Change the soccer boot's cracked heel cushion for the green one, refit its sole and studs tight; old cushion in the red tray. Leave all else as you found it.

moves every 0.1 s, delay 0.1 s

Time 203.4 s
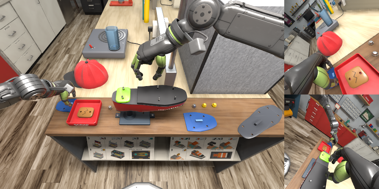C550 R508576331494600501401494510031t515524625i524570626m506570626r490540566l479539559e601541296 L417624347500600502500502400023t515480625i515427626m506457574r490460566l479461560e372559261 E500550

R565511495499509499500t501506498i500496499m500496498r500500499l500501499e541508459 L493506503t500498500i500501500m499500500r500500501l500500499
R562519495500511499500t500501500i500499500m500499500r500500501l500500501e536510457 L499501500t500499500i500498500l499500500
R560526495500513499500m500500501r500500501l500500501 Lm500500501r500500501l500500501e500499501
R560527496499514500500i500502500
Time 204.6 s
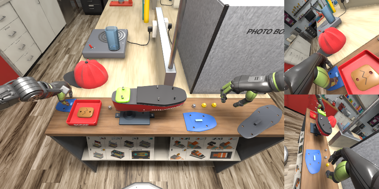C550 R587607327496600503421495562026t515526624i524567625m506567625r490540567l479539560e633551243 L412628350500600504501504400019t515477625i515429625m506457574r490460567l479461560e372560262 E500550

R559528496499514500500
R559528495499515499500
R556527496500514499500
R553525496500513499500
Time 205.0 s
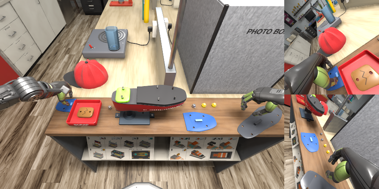C550 R612619326497600503437496577026t515526624i524567625m506567625r490540567l479539560e634551236 L412628350500600504501504400019t515477625i515429625m506457574r490460567l479461560e372560262 E500550

R539520497500510499500
R524514497500506499500
R511507499
R503502499
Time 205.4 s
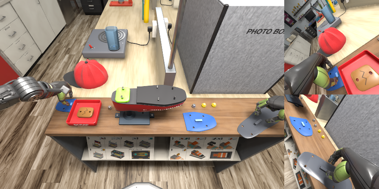C550 R630629325498600503449496586026t515526624i524567625m506567625r490540567l479539560e634552237 L412628350499600504501504400019t515477625i515429625m506457574r490460567l479461560e372560262 E500550

hold
hold
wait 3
R498499500 L499499499
L498499499
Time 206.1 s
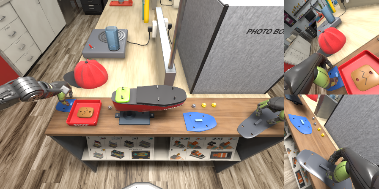C550 R631630325498600503449497586026t515526624i524567625m506567625r490540567l479539560e634552237 L412628350499600504501504400019t515477625i515429625m506457574r490460567l479461560e372560262 E500550

hold
R499498499
hold
R499500499 L500501499
R500508498 L498509498500502499500
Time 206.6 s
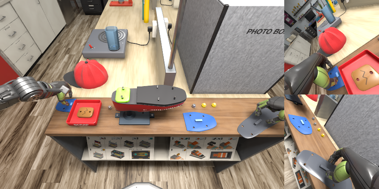C550 R631630325498600503449497586026t515526624i524567625m506567625r490540567l479539560e634552237 L411628350499600504501504400019t515477625i515429625m506457574r490460567l479461560e372560261 E500550

R502517497 L497519498500504499500
R501517497 L497520498
R500513498 L499514499
R500507499 L499507499
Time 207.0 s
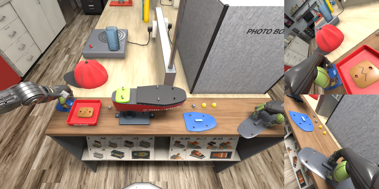C550 R631635325498600503449497586026t515526624i524567625m506567625r490540567l479539560e634553239 L411634350500600503498503400019t515477625i515429625m506457574r490460567l479461560e372562262 E500550

hold
hold
hold
hold
Rt500504500i500495500m500495500 L499502499500498500500t500495500i500504500
